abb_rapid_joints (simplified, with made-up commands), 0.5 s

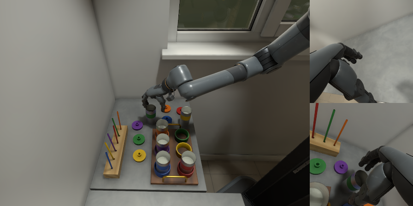R joints -18 27 8 98 -2 -60 56, 401 -555 152, -1 -1 -100, 57 -82 1, 71, tips 16 3 124, 28 90 125, 6 91 125, -13 40 66. L joints -6 11 -40 130 -18 -89 36, 429 84 303, 0 0 -100, -100 0 0, 96, tips 17 13 122, 29 -106 123, 6 -107 125, -18 -107 121. Torso joints 886. Base. Camera 661 -81 686, -35 -64 -69, -87 49 -1
T_ROB_R: MoveAbsJ [-18.2,27.4,7.9,97.9,-1.5,-59.9,56.4], v10, fine, tool0;
T_ROB_R: g_MoveTo 70.8;
T_ROB_R: Set_thumb [16.4,2.9,123.8];
T_ROB_R: Set_index [27.5,89.9,124.7];
T_ROB_R: Set_middle [5.6,90.5,125.1];
T_ROB_R: Set_ring [-13.1,40.0,66.4];
T_ROB_L: MoveAbsJ [-6.1,11.2,-40.2,129.9,-18.3,-88.9,36.2], v10, fine, tool0;
T_ROB_L: g_MoveTo 96.0;
T_ROB_L: Set_thumb [16.8,12.6,122.0];
T_ROB_L: Set_index [29.1,-106.0,123.5];
T_ROB_L: Set_middle [5.6,-106.9,124.6];
T_ROB_L: Set_ring [-18.0,-107.0,121.0];
Set_torso [885.8];
Set_base [0.0,0.0,0.0];

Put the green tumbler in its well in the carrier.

T_ROB_R: MoveAbsJ [-16.4,30.5,9.3,90.1,2.6,-53.7,54.9], v100, fine, tool0;
T_ROB_R: g_MoveTo 71.1;
T_ROB_R: Set_thumb [16.5,2.1,123.8];
T_ROB_R: Set_index [27.5,90.1,124.7];
T_ROB_R: Set_middle [5.6,90.7,125.1];
T_ROB_R: Set_ring [-13.3,40.2,65.7];
T_ROB_L: MoveAbsJ [-6.1,11.2,-40.2,129.9,-18.3,-89.0,36.2], v10, fine, tool0;
